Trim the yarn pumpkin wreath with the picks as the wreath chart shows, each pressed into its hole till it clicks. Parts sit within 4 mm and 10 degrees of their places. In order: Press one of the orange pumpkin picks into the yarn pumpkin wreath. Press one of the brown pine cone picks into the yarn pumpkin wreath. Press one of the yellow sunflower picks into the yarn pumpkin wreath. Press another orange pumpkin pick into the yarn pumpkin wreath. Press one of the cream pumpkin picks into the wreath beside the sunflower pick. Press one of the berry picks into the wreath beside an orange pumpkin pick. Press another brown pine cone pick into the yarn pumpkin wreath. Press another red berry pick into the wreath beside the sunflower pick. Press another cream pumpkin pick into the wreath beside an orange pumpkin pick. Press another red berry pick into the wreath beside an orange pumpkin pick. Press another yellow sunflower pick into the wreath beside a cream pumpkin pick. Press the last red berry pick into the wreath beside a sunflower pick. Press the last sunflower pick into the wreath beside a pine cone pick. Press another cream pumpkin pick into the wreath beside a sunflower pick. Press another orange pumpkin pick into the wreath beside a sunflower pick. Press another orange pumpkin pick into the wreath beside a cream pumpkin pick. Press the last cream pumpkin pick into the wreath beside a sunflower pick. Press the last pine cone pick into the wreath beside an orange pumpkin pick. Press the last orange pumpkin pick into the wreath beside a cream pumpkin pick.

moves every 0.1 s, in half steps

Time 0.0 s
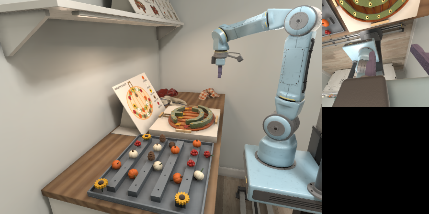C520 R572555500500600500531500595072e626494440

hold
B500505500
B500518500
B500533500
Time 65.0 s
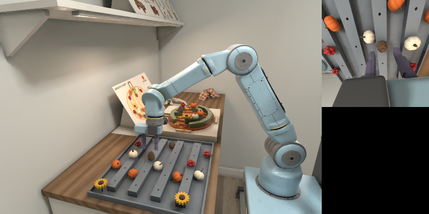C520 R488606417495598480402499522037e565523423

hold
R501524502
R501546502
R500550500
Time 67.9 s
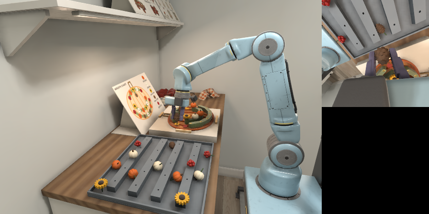C520 R519591455488598483416499555030e592513428

R575494595502522499500
R578496596502522499500
R576498597500520500500
R575500595500520500500
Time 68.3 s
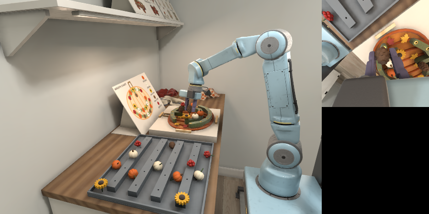C520 R535590476485598485427499568030e598512431

R578504596500522500500
R575506595502522499500
R575510595501522497500
R574514593500522500500
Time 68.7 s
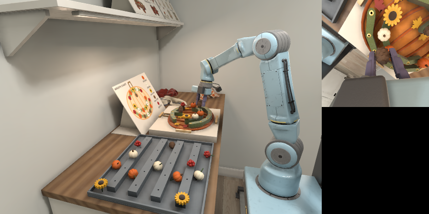C520 R550591495484598487437499578030e598513437

R568518585500522500500e483512542
R559522576502520499500
R546526562502518499500
R536528547500516500500
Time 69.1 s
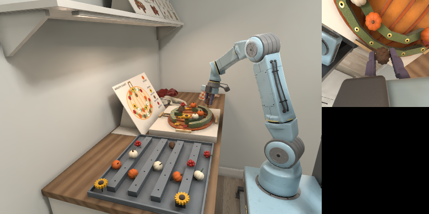C520 R564596513482598490451500587030e595516446

R523532529500512500500
R515532517502508499500
R505520506
R501506502
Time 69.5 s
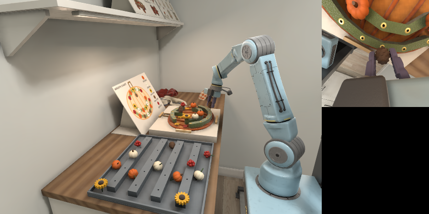C520 R568602519481598492458499591030e593518451

hold
R500500500
hold
R498504501
R497506504
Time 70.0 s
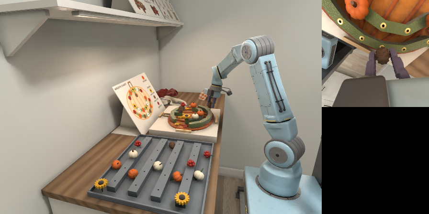C520 R568603519481598492458499591030e593518451

R499508503
R500508500
R500510500
R500512500
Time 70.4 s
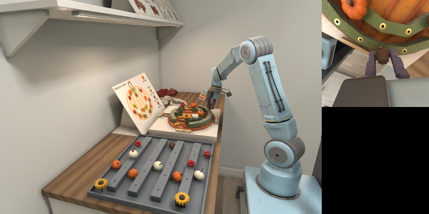C520 R568605519481598492458499591030e593519452

R500508500
hold
hold
R500512500
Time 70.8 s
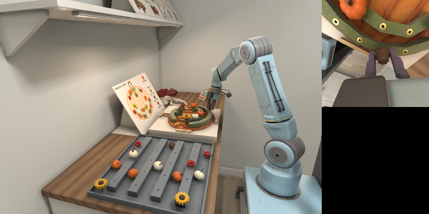C520 R568606519481598492458499591030e592519452

R500524500
R500524500
R500520500
R500520500
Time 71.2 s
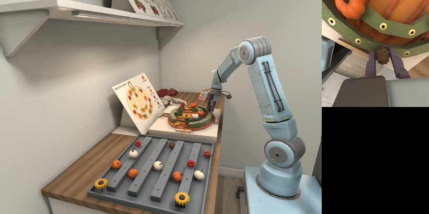C520 R568608519481598492458499591030e592519453

hold
hold
R499506498
R499496498
R499492498
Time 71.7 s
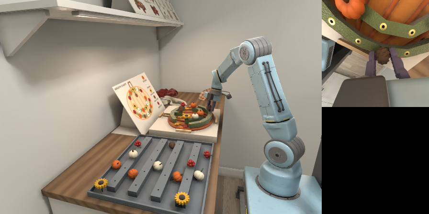C520 R568608519481598492458499591030e592519453

hold
hold
hold
R501498502498500501510
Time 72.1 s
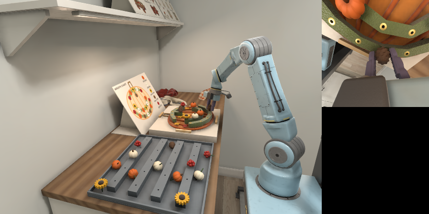C520 R568607519482598492458499591030e592519453

R501498502498500501509
hold
hold
R500496500
R499476498
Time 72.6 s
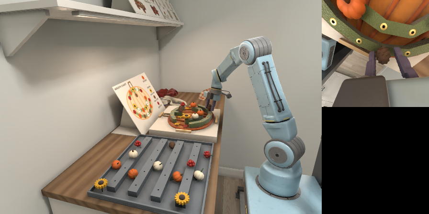C520 R568607519481598491458500591039e592519453

R497454490
R490446465502492499500
R478450437502486499500
R468460411501484497500
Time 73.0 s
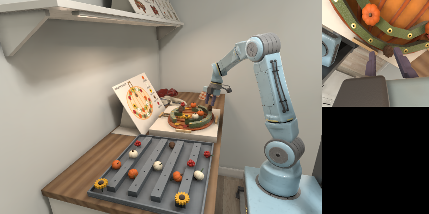C520 R566597512482598492453499588039e597515444

R463472396499484498500
R459480389499484498500
R458484387500484500500
R456490386500484500500
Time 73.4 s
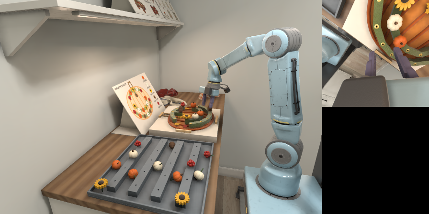C520 R557591488484598490443499582039e606511429

R458494387501484497500
R457496388501486497500
R457498388500486500500
R457502388500486500500
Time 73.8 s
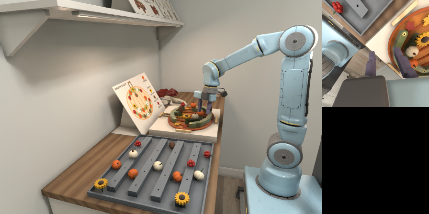C520 R549591466486599490435499576039e613510420

R457504390499486498500
R457506390499486498500
R457510388500484500500
R459514389500484500500
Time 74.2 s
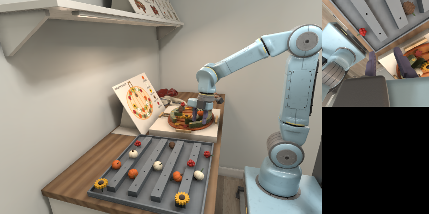C520 R539592438489599488426499567039e615510418

R458518391500486500500
R459524393502486499500
R463528400502486499500
R468534416500486500500
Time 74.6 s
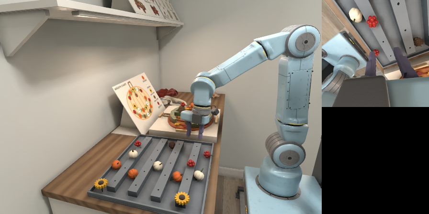C520 R530597414491599489419499558039e608510417

R473538435500488500500
R483542455500490500500
R490540474500492500500
R497524488
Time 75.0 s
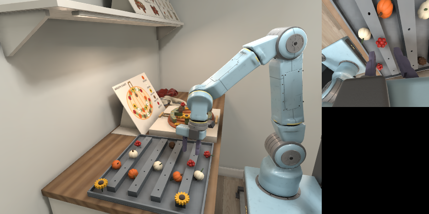C520 R526606403492599488414499551039e598511417

hold
hold
hold
R499524503
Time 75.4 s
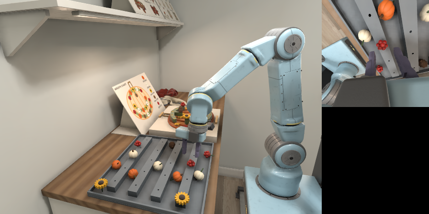C520 R526607403492599488414499551039e598511417

R501546502
R500550500
R500540500
R498526501
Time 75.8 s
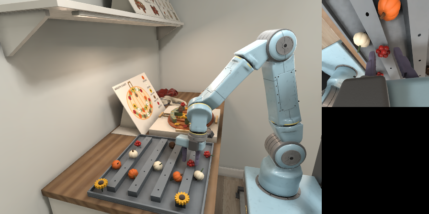C520 R526616403492599488414500551039e591513418

R496514502
hold
R501502502
hold
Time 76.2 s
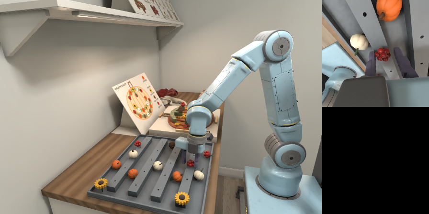C520 R526618403492599488414499551039e590513418

R500500500
R500500500500500500462
hold
R498500501
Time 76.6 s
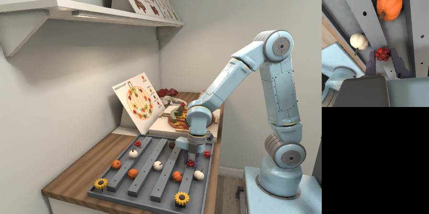C520 R526618403492599488414499551031e590513418

hold
hold
hold
R498476501
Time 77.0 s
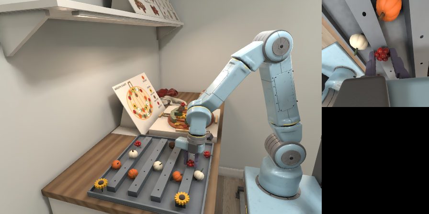C520 R526618403492599488414499551030e590513418

R498450505500504500500
R496440529500520500500
R492444557498536501500
R487454584498546501500
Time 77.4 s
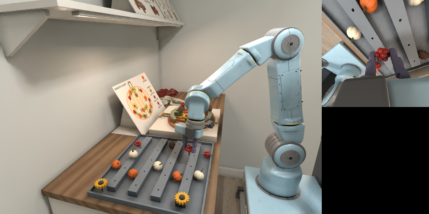C520 R524605412489599489425499566030e598511419

R486464605500550500500
R483476617501550497500
R484480619499550498500
R483484620500548500500
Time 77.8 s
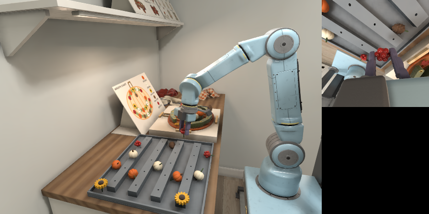C520 R520600437487599493456501590030e598511422

R483488621502546499500
R483492621502548499500
R484494623500548500500
R483496621500546500500
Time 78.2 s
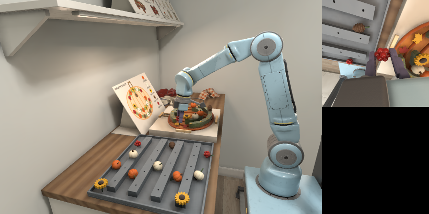C520 R517598465486599498490501600030e591513429

R483500621500548500500
R484504610503546501500
R486506600503542501500
R487510582500538500500
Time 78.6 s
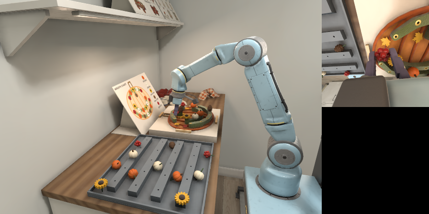C520 R513599488486599503524500597030e581518438

R489514565500534500500
R493520546502528499500
R494524529500520500500
R496516515500510500500
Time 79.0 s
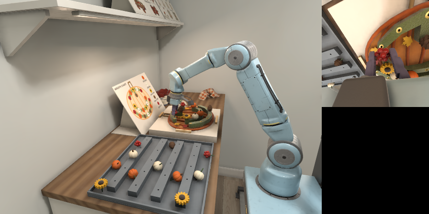C520 R512603497487599505542501591030e574522443

hold
hold
hold
R501502497
R500504496
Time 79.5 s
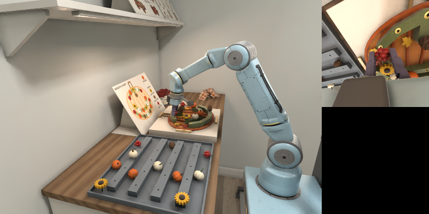C520 R512603497487599506542500591030e574522443

R501508497
R500510500
R500510500
R500510500
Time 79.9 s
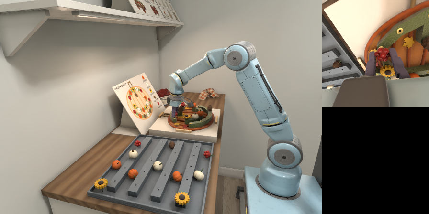C520 R512605497487599506542500591030e574523443

R500508500
hold
hold
hold
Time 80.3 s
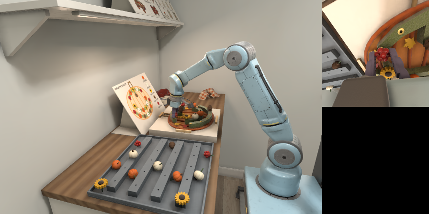C520 R512606497487599506542500591030e573523444

R500512500
R500522500
R500524500
R500522500
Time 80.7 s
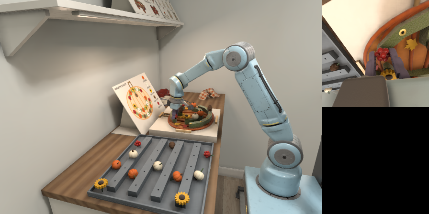C520 R512609497487599507542499591030e573523444

R500522500
hold
hold
R500508500
R500496500
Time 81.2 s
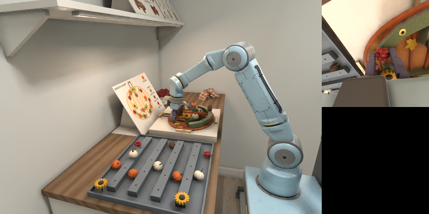C520 R512609497487599507542499591030e573523444

R500494500
R500494500
hold
hold
